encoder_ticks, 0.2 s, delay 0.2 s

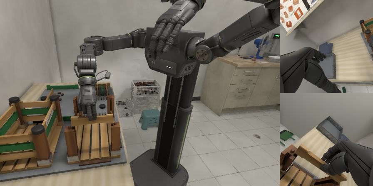R joints 83 19 -90 80 83 -49 4, 574 56 224, -1 3 -100, 53 85 2, 5, tips 12 31 104, 19 48 106, 5 49 105, -8 36 47, -18 35 43. L joints -13 127 34 108 107 -63 39, 491 289 499, 0 0 -100, -100 0 0, 81, tips 13 10 103, 18 -89 104, 3 -90 105, -11 -90 102, -24 -88 86. Torso joints 835. Base. Camera 813 531 570, -64 -64 -42, -72 69 7
2991,2262,1028,2958,2991,1496,2093,5,12,31,104,19,48,106,5,49,105,-8,36,47,-18,35,43,1900,3494,2434,3273,3267,1329,2493,81,13,10,103,18,-89,104,3,-90,105,-11,-90,102,-24,-88,86,835,0,0,2048

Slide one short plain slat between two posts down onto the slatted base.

2968,2265,1025,2954,2977,1520,2096,0,13,42,101,18,41,103,5,45,103,-8,36,47,-18,35,43,1901,3494,2434,3273,3267,1329,2493,81,13,10,103,18,-89,104,3,-90,105,-11,-90,102,-24,-88,86,835,0,0,2048
